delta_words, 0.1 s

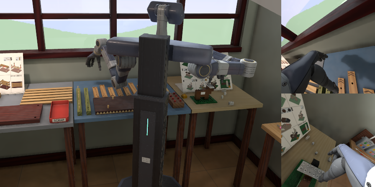R 549 650 1778, -2 100 7, 98 0 18, 54, tips 15 -3 126, 16 90 128, 7 43 73, -10 41 65, -21 39 59. L -323 637 1974, 0 100 0, 68 0 -73, 96, tips 15 12 123, 21 -106 124, 4 -106 125, -13 -107 122, -28 -104 102. Base. Camera 804, 1 39 92, 100 -3 0

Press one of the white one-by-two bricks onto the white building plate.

R right 16 up 1 near 8 cw 1 open 1t500501499i500507498m500500501r500500501l501500500 L right 0 tipaway 0 B500500500
